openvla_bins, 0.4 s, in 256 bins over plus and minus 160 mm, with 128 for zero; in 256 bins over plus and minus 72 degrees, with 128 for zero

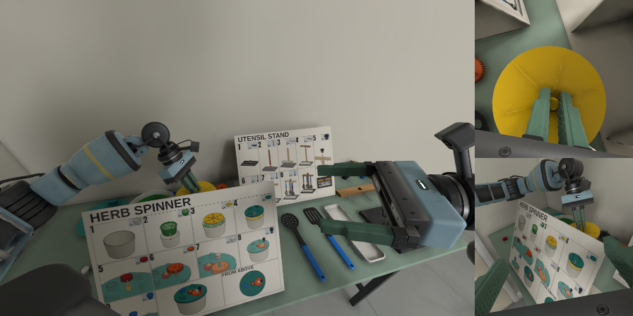R 145 58 267, -90 4 43, 33 -57 75, 110. L -138 103 540, 43 81 40, -29 54 -79, 11. Base. Head 21 34. Camera 545, 0 -83 -56

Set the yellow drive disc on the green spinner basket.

128 128 128 128 128 128 255 66 126 114 127 130 129 0 128 128 128 128 128
